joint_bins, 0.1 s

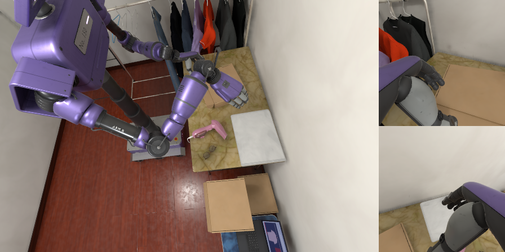R joints 46 23 -49 97 20 -91 98, 865 -162 1129, 15 39 -91, 73 -67 -17, 168, tips 26 -19 216, 37 182 218, 7 183 219, -22 184 213, -49 181 180. L joints 5 20 -37 116 -19 -80 99, 665 200 961, 35 -33 -88, -67 -74 1, 105, tips 26 -16 218, 37 -148 220, 7 -147 220, -22 -148 213, -48 -152 191. Torso joints 759. Camera 677 -836 2111, -11 42 -90, 98 -9 -16

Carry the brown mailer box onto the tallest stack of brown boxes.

124 121 127 122 121 132 140 255 128 128 128 128 128 128 128 128 128 128 128 128 128 128 128 133 125 140 124 148 123 127 159 128 128 128 128 128 128 128 128 128 128 128 128 128 128 128 128
